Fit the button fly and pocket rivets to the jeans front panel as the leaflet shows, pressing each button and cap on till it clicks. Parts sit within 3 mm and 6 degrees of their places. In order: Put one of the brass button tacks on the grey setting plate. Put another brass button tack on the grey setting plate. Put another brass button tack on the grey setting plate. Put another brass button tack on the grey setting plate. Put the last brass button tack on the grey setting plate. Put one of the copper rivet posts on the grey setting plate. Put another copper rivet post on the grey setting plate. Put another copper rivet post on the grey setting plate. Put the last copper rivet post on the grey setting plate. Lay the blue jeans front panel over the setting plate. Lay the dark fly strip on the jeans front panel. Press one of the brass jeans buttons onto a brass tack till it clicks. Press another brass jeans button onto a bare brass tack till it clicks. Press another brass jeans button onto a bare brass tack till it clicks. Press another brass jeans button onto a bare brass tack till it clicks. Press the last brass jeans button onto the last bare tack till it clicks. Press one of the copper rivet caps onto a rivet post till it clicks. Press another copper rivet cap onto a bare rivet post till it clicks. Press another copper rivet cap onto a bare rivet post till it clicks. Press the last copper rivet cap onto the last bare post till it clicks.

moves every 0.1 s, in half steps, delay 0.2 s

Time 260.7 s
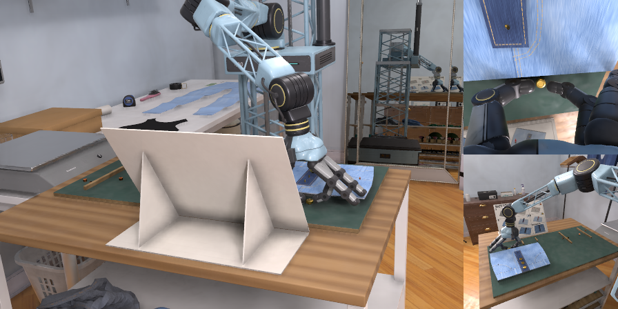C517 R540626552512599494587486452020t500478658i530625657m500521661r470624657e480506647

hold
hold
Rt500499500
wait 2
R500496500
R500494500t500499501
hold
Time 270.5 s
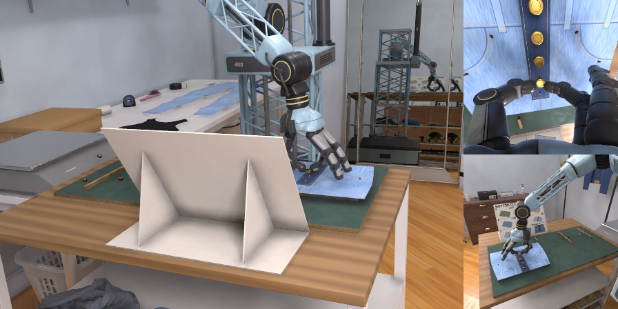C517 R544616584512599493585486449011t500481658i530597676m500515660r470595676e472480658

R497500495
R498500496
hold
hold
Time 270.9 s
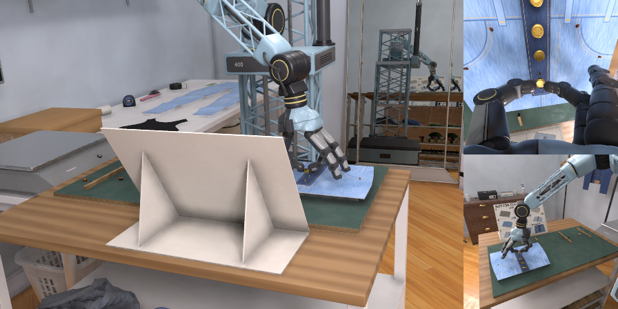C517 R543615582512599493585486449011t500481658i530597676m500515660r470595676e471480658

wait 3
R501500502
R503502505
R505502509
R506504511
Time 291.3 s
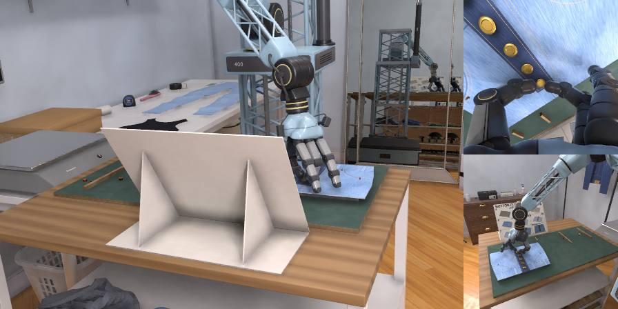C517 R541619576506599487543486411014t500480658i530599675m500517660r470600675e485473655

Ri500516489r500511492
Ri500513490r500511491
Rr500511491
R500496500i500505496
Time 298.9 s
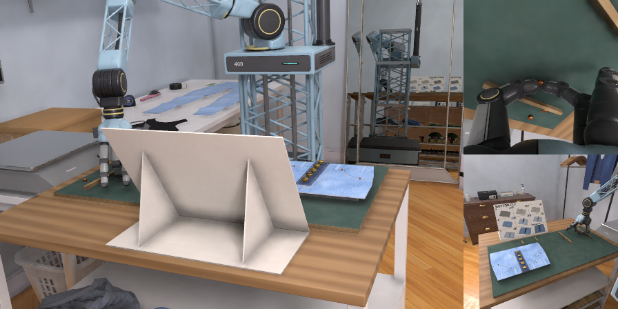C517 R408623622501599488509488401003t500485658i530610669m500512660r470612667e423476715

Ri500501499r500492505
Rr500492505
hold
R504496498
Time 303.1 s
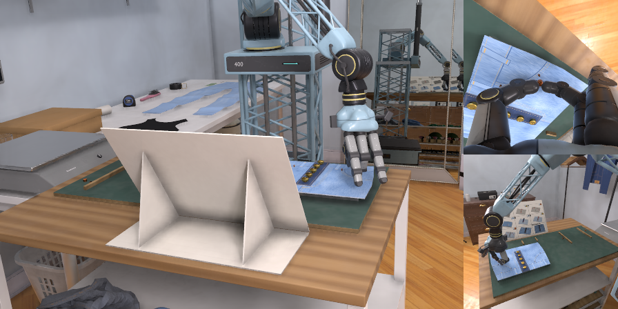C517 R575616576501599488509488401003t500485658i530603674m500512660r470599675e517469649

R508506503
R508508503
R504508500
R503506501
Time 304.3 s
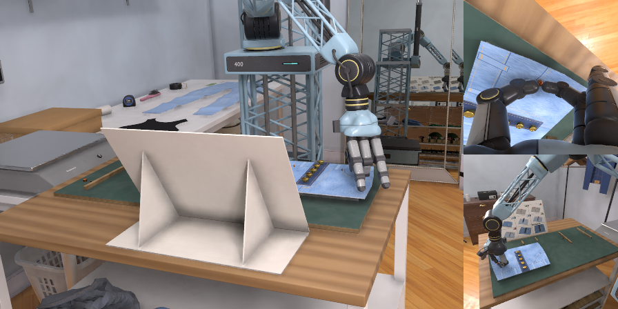C517 R577620576501599488509488401003t500485658i530603674m500512660r470599675e518472647

R500504500
R500506500
R500498500
hold
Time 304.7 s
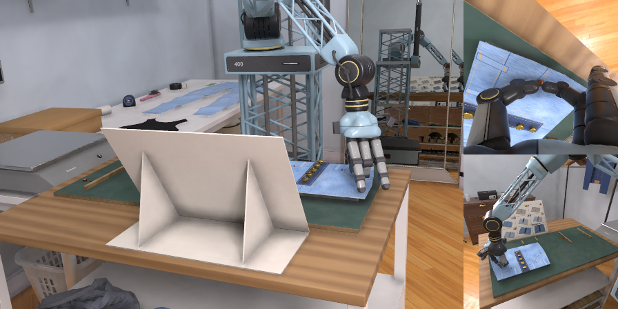C517 R577620576501599488509488401003t500485658i530603674m500512660r470599675e518472647

hold
hold
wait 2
Rt500504498i500503498m500493497
Rt500499500i500501500m500499500
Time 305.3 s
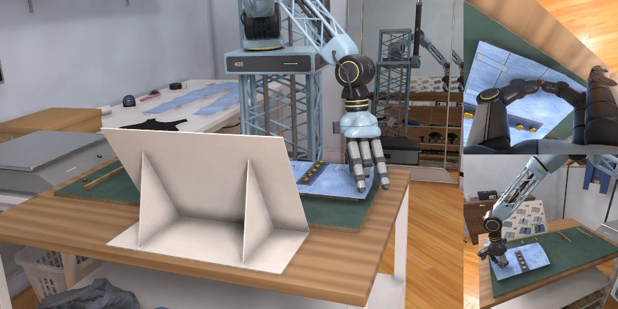C517 R577620576501599488509488401003t500485658i530603674m500512660r470599675e518472647

Rm500501500
Rt500499500
Rt500498500i500500501m500502500
Rt500496500i500511493m500505500r500512492
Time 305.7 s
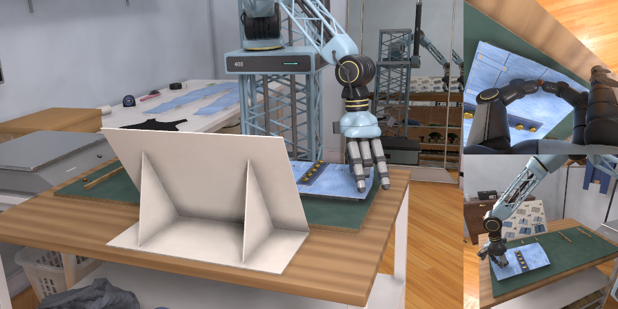C517 R577620576501599488509488401004t500484658i530603673m500512660r470599675e519472647

Rt500497500i500514490r500519488
Ri500512491r500519487
Rr500513490
Ri500514489
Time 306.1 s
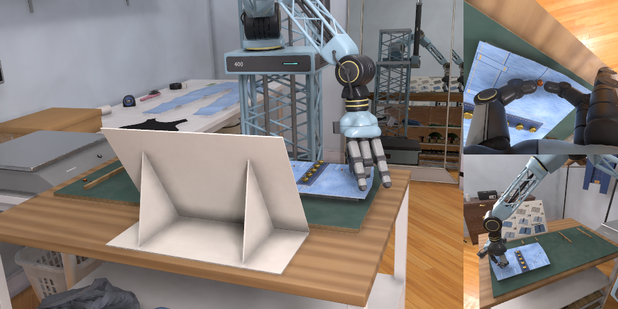C517 R577620576501599488509487401012t500481658i530612668m500516660r470617664e519472647

R500498500r500505496
R500492500i500511491
R500486500r500505496
R499482503r500504496
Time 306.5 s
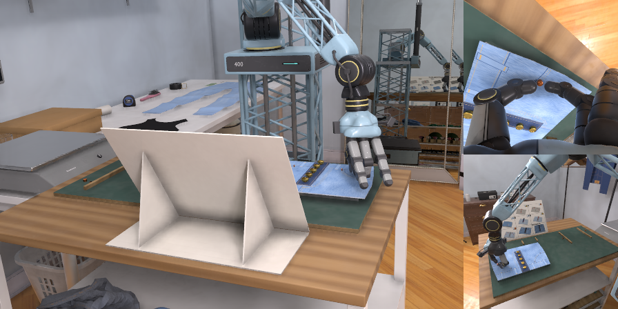C517 R577620576501599488509488401013t500481658i530623659m500517660r470621661e518472647

R488478504
R470472507
R441470513
R413476523
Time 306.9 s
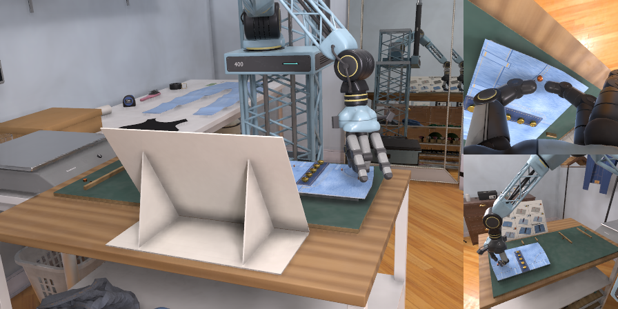C517 R575615577501599487509487401013t500481658i530625657m500517660r470624657e516468649

R391484528e425466533
R378488530e417470535
R374492530e416474537
R372494531e419478540
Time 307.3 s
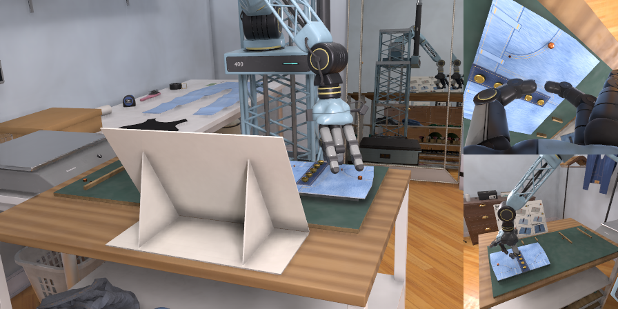C517 R554611582502599487509487401013t500481658i530625657m500517660r470624657e502460656

R372498531e419484540
R370498532501500502500e420486542
R372500531e421490544
R372502531e422494545
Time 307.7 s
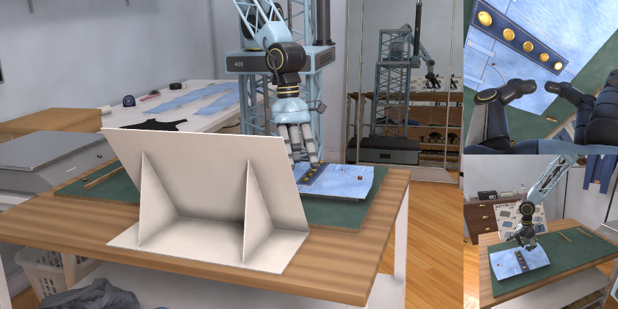C517 R527610588501599487509487401013t500481658i530625657m500517660r470624657e486456665

R372502531e421496548
R372500531
R373500533
R373498533
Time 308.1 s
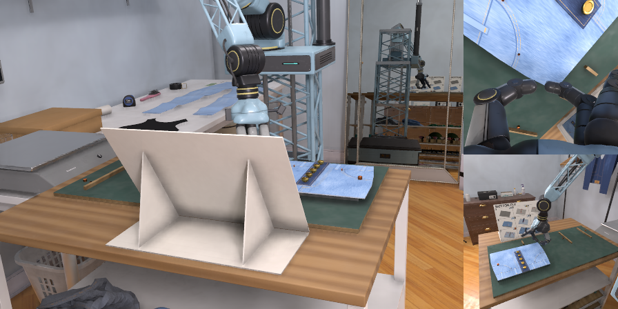C517 R501610594501599487509487401013t500481658i530625657m500517660r470624657e470455674

R372498531e422508559
R372500531
R370502532500498500500
R373500533
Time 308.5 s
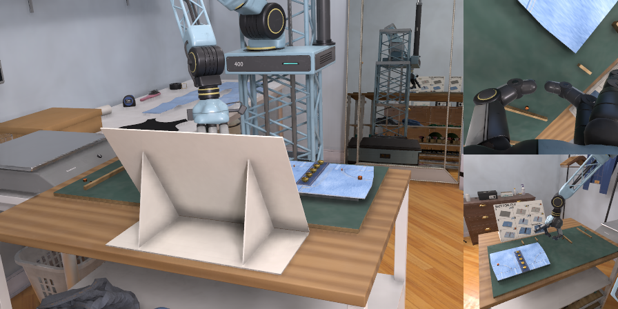C517 R474610601501599487509487401013t500481658i530625657m500517660r470624657e454456686

R373500533e435520561
R372500531e437524560
R372500531e439528559
R372500531e445528558
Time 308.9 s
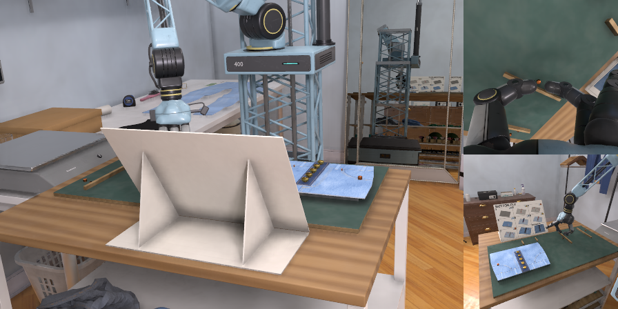C517 R448610608502599487511487401013t500481658i530625657m500517660r470624657e440460699

R373500533e450530556
R373502533e451534553
R372502531501500502500e454536551
R372506531e456542546
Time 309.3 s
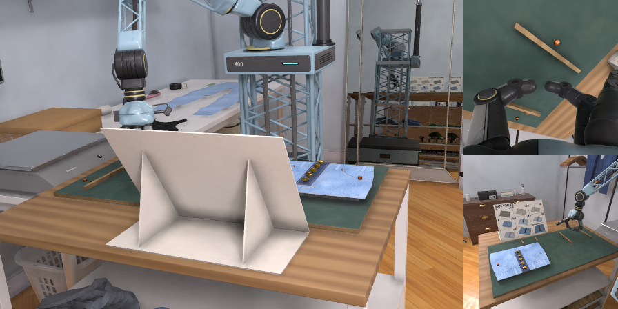C517 R421610614502599487511487401013t500481658i530625657m500517660r470624657e429467711

R374512530e461546541
R374518532e462552536
R389526529e467556527
R410534522
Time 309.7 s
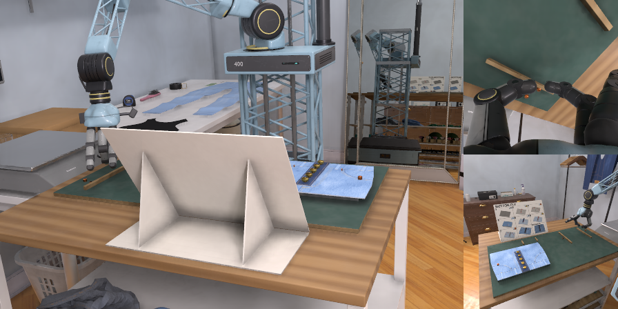C517 R395613620502599488511488401013t500481658i530625657m500517660r470624657e420477720

R439536514
R468532508
R488522502
R497510499
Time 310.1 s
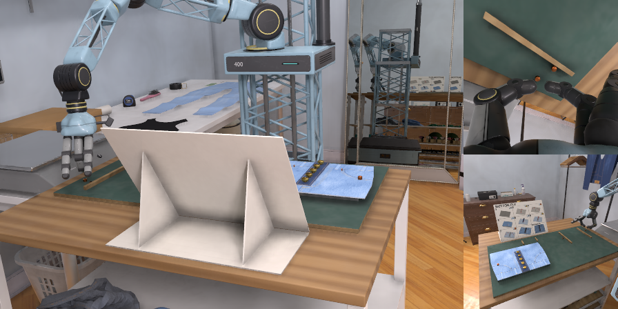C517 R381620624502599488511488401013t500481658i530625657m500517660r470624657e416487722

hold
hold
hold
hold
R501502502
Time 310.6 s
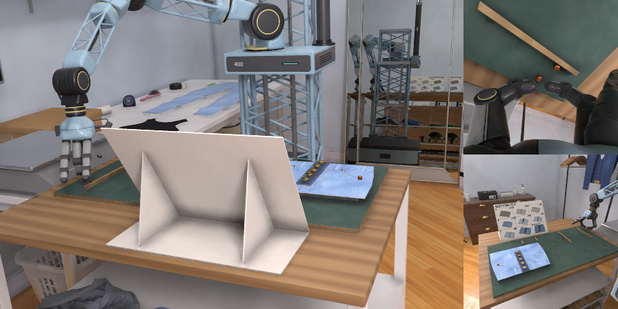C517 R380621624501599488511488401013t500481658i530625657m500517660r470624657e415487722

R501508502
R501510502
R502512499
R500512500
R500512500
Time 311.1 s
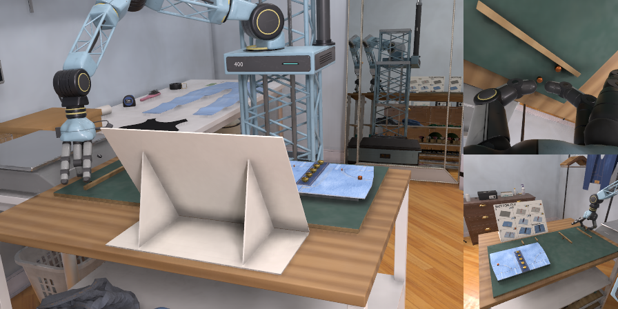C517 R380623624501599488511488401013t500481658i530625657m500517660r470624657e415488721

R500510500
R500508500
R500508500
R500508500
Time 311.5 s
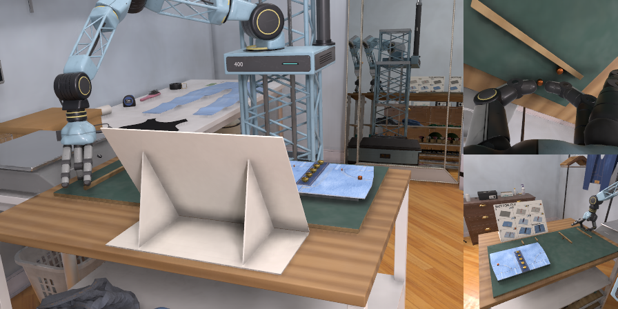C517 R380625624501599488511488401013t500481658i530625657m500517660r470624657e415490721

R500508500
R500500500
hold
hold
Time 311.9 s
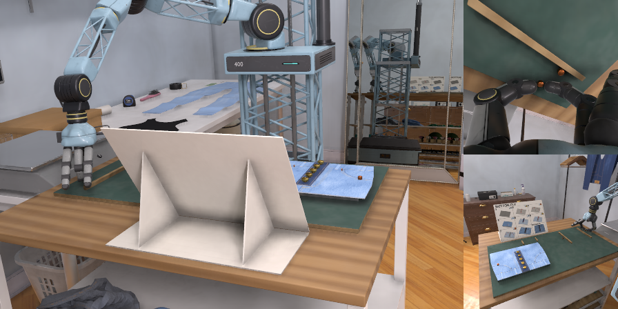C517 R380626624501599488511488401012t500481657i530625657m500517660r470624657e415490720

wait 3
R500496500t500500501
R500494500
hold
Rt500502500m500498500
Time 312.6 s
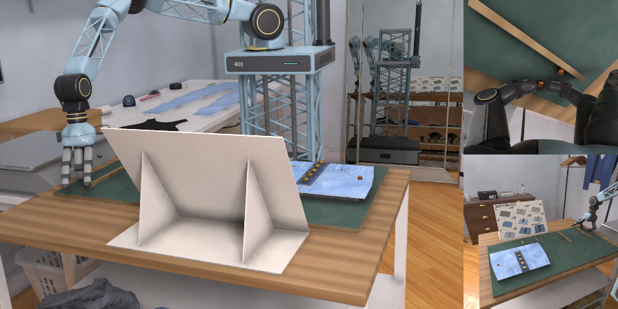C517 R380625624501599488511488401013t500481658i530625657m500517660r470624657e415490720

Rt500505500m500495500
Rm500495500
Rt500505500m500495500
Rt500504500m500495500
Rt500500499m500497498
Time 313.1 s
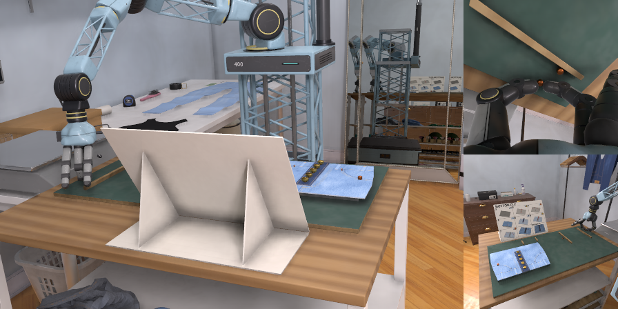C517 R380625624501599488511488401004t500485658i530625657m500513660r470624657e415490721

Rt500503497i500497502m500492495r500495504
Rt500506495i500493506m500488492r500493506
Rt500508495i500493506m500487492r500492506
R500492500t500509495i500492506m500486492r500492506
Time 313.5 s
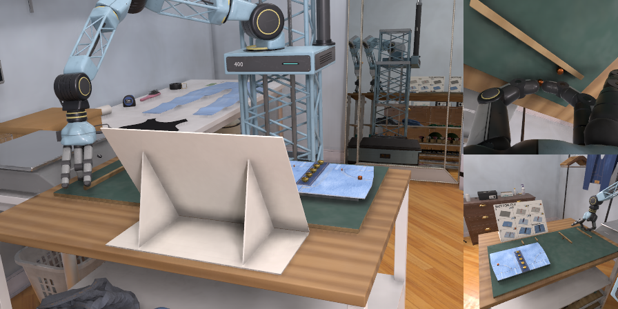C517 R380625624501599488511488401003t500485658i530622659m500511660r470622659e415489721

R500484500i500492506r500492506
R500476500i500492506r500492505
R503474501i500492505r500492505
R503484501t500509494i500492505r500492505
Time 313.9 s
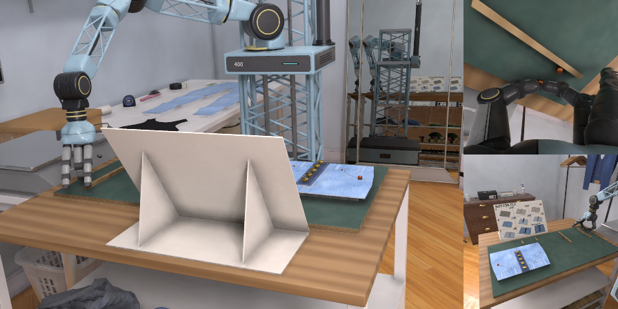C517 R380623624501599488511488401003t500485659i530613667m500511660r470612666e416488721

R500494500r500492505
R500500500i500494503r500492504
Rr500491504
Ri500495502
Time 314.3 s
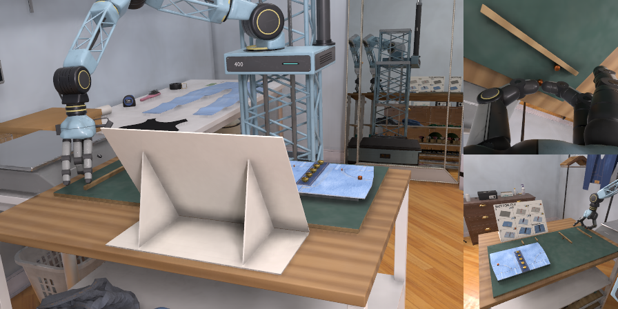C517 R380620624501599488511488401003t500485659i530604672m500511660r470602673e416486722

Ri500495502
R508490498
R522472495i500496502
R550458492
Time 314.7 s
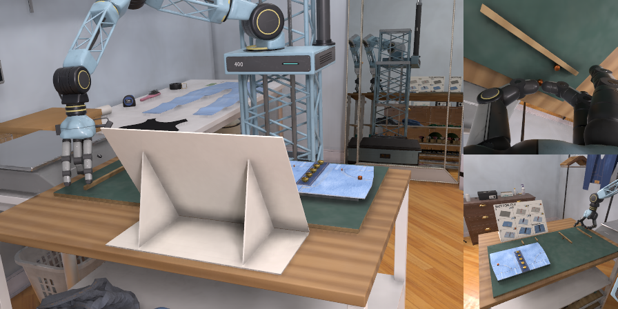C517 R381620624501599488511488401003t500485659i530598675m500511660r470595676e416485722

R579460488500498500500e522446495
R604470484500496500500e529444487
R619480481502496499500e534446478
R627488479502496499500e538450469
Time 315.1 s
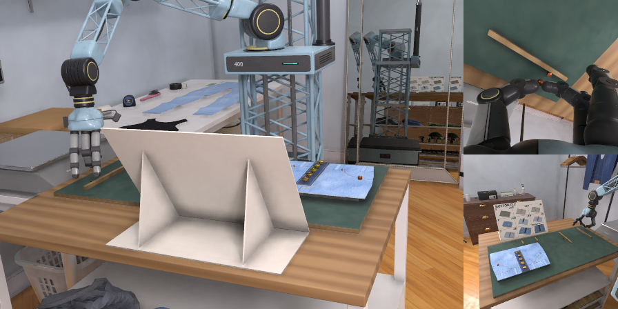C517 R393613622501599487511487401003t500485659i530594677m500511660r470595676e421475720

R628492478e540454463
R629496480499496498500e542458460
R629498480e545462456
R629500480502496499500e548468450
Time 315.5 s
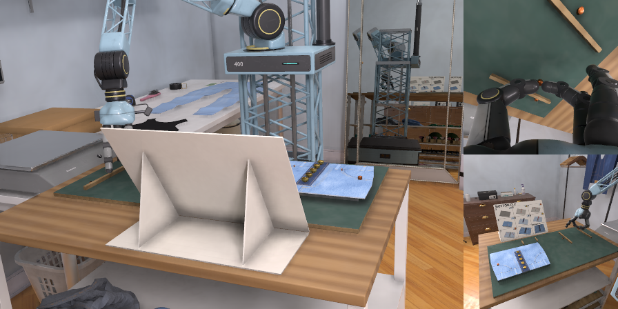C517 R419610618501599488514488402003t500485659i530594677m500511660r470595676e430464713

R629500480502496499500e552470448
R629500480502496499500e554472447
R629500480499496498500e557474445
R628500478499496498500e561476443
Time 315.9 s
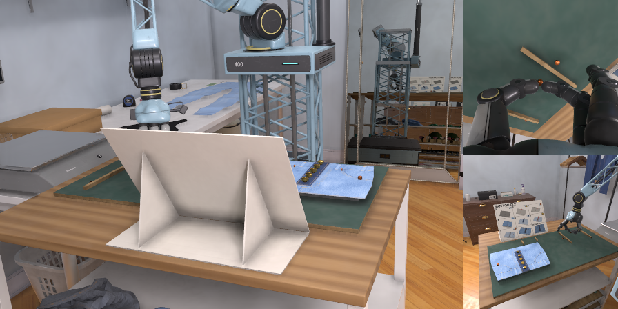C517 R446610614501599488516488402003t500485659i530594677m500511660r470595676e441457702

R629500480500496500500e562480442
R631498479500496500500
R629498480502496499500
R629500480502496499500
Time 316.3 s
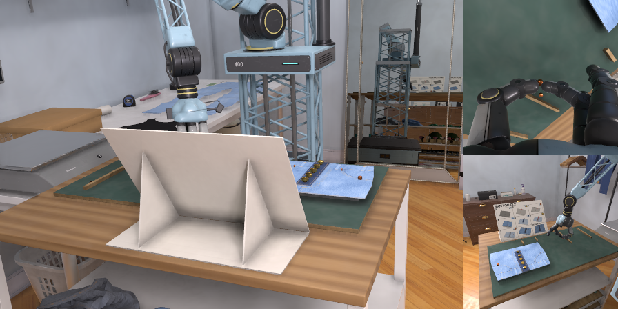C517 R472610610502599488519487403003t500485659i530594677m500511660r470595676e454452690

R629500480500496500500e571490447
R630498481499496498500m500487493
R628498481499496498500
R629500480500496500500
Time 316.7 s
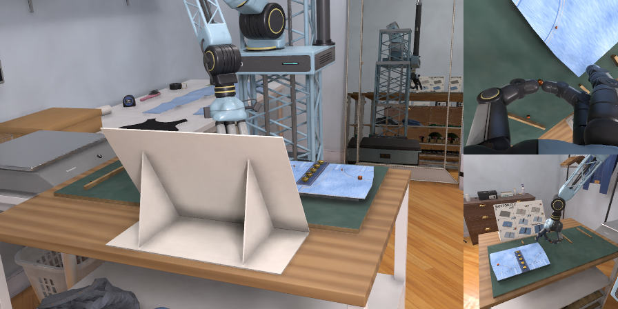C517 R499610606502599488521488403003t500485659i530594677m500511660r470595676e470450678

R631500479500496500500e580504454
R629500480e574508457
R628502481499496498500e575512458
R629504480e577514457
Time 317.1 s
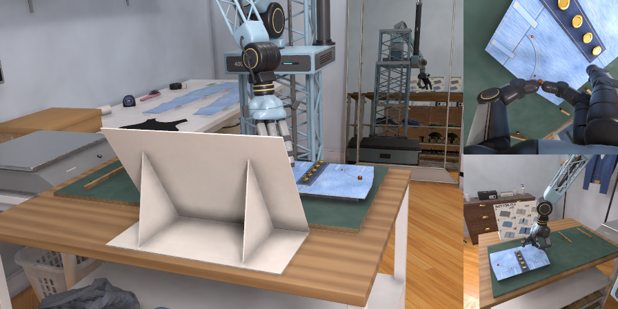C517 R526610602503599488524488404003t500485659i530594677m500511660r470595676e486451669

R629508480500496500500e580520458
R619510481500496500500e574522461
R601516486500496500500e564524467
R573516489
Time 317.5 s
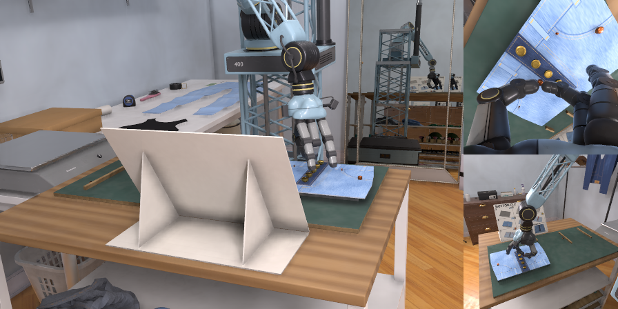C517 R553612597503599488526488404003t500485659i530594677m500511660r470595676e502454660

R546518494
R524514499
R510510497
hold
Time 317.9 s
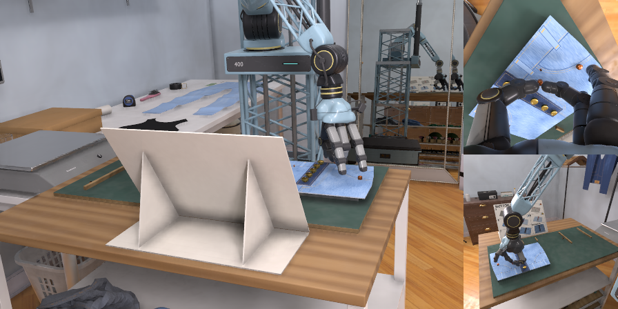C517 R567616596503599489527488405003t500485659i530594677m500511660r470595676e511458656

hold
hold
hold
hold
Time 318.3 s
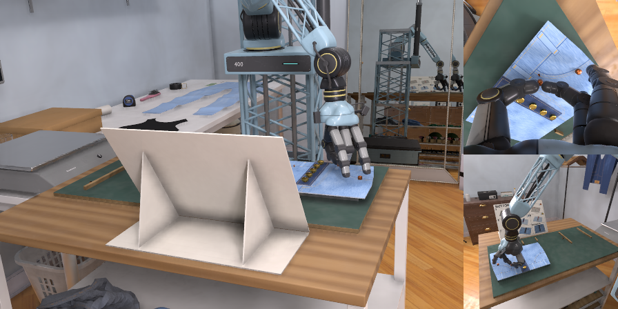C517 R567616595503599488527488405003t500485659i530594677m500511660r470595676e511459655

hold
R501502502
R506504503
R509506504
R509506504
R506506503
R503506501
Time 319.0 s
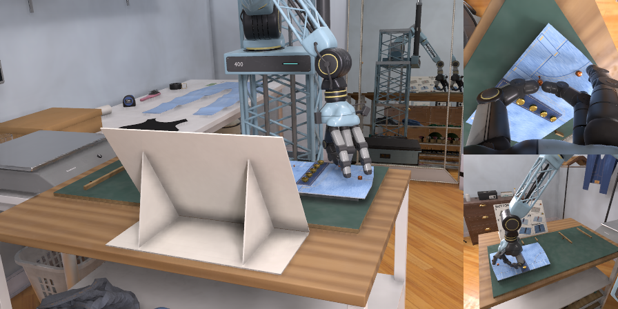C517 R569617596503599488527488405003t500485659i530594677m500511660r470595676e512459655

R500506500
R500504500
R501504502
R500504500
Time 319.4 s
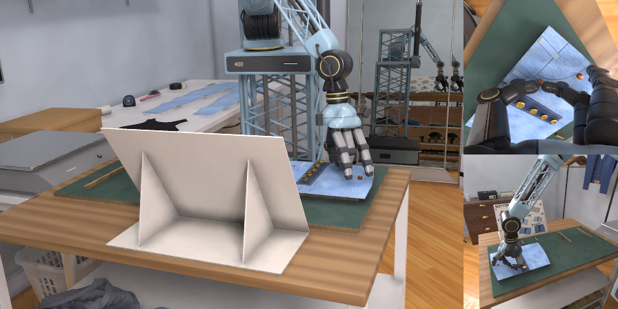C517 R569619596503599488527488405003t500485659i530594677m500511660r470595676e513460654

R500506500
R500504500
R501504502
R500504500
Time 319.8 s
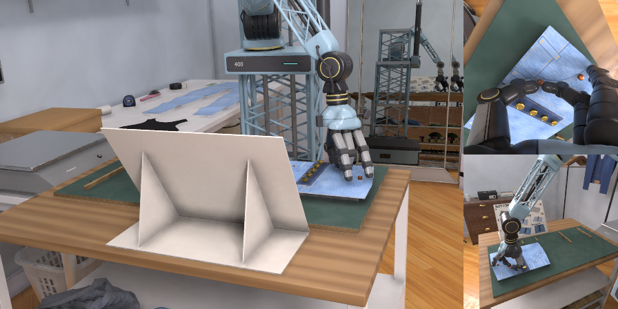C517 R569620596503599488527488405003t500485659i530594677m500511660r470595676e513460654

R498506501
R500500500
hold
hold
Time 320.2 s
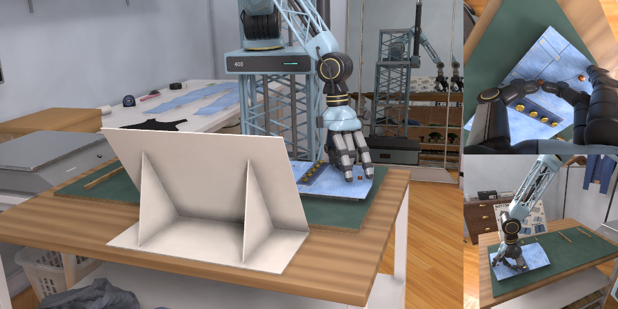C517 R569620596503599488527488405003t500485658i530594677m500512661r470595676e514461654

hold
hold
hold
Rm500488493
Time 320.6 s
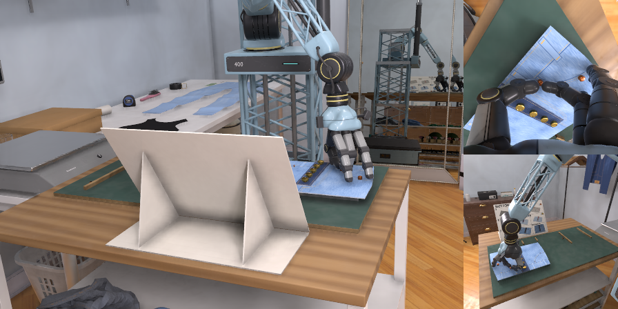C517 R569620596503599488527488405003t500485658i530594677m500512661r470595676e514461654

Rt500504497m500494497
Rt500499500m500499500
Rm500501500
Rt500499500
R498500501t500498500m500502500
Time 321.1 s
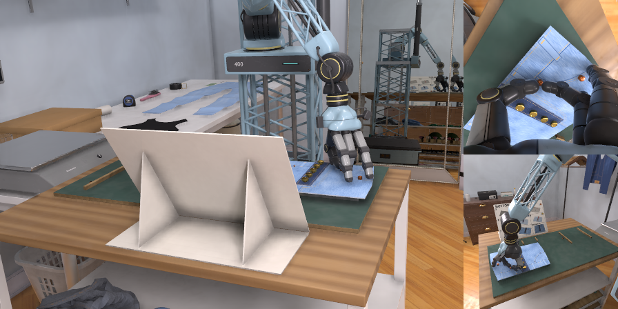C517 R569620596503599488527488405004t500484658i530594677m500512661r470595676e514461654

Rt500496500i500513494m500505500r500512494
Ri500519489r500520489
Ri500517490r500517490
Ri500514490r500514490
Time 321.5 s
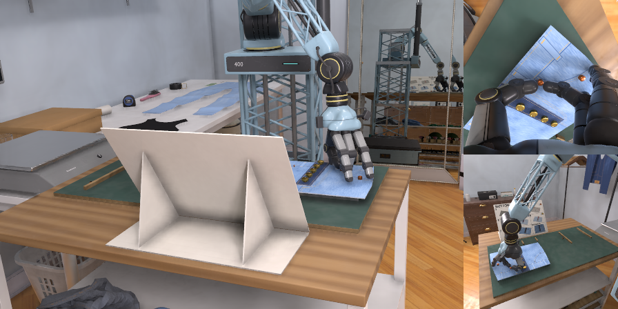C517 R569620596503599488527488405011t500482658i530605671m500516661r470606671e514461654

Ri500512490m500500499r500511492
R500496500i500509492m500500499r500508494
R500492500i500506495r500506496
R500486500
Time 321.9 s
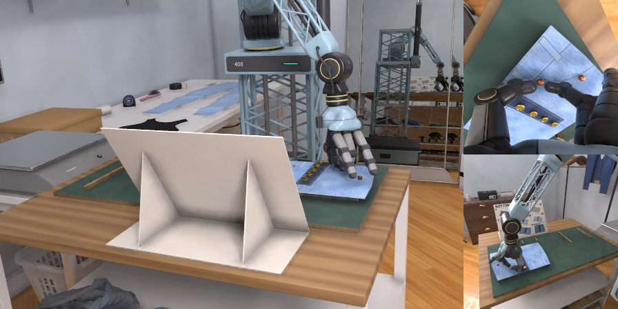C517 R569620596503599488527488405012t500481658i530621660m500517660r470622659e514460654

R500480500
R488474502
R468468503500504500500
R437468504499510498500
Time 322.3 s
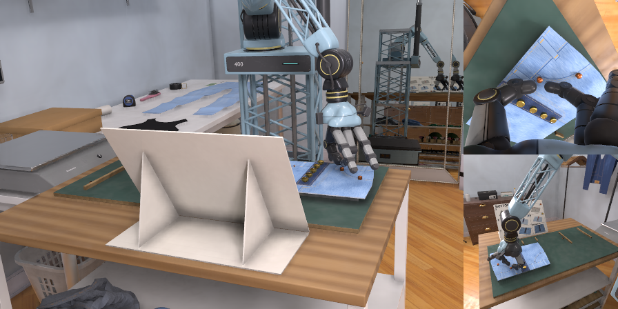C517 R568616596503599488527488405013t500481658i530624657m500517660r470624657e512458656

R406474506499518498500
R383484509497522499500e442470535
R372492511497526499500e439476534
R365498510498526501500e441482533
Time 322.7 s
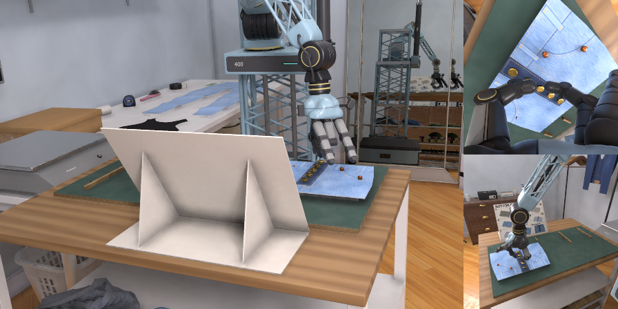C517 R551611597502599486517486402013t500481658i530624657m500517660r470624657e503451662

R365500510500526500500
R364500508498524501500
R364498508498524501500
R365500510498526501500e438494532
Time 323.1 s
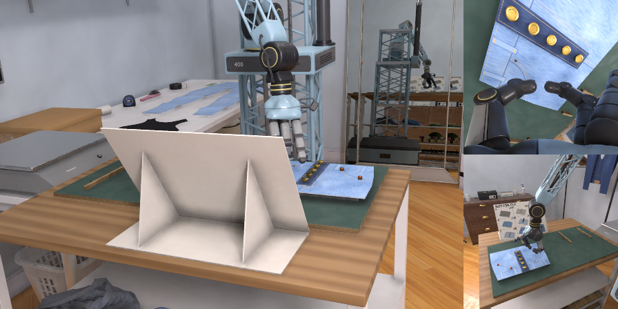C517 R523610599500599485498485401013t500481658i530624657m500517660r470624657e491447669

R365500510497526499500
R363502511497526499500
R365500510498524501500
R365500510498524501500
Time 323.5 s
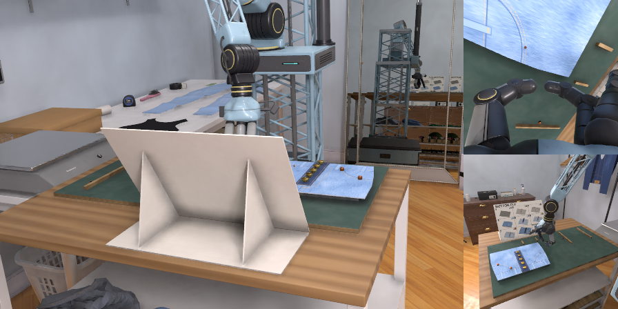C517 R495610601497599483480483403013t500481658i530624657m500517660r470624657e478447676

R365500510498526501500e442508532
R363506511498526501500e443516530
R367514509497526504500e449522522
R384526507497522504500e456528512
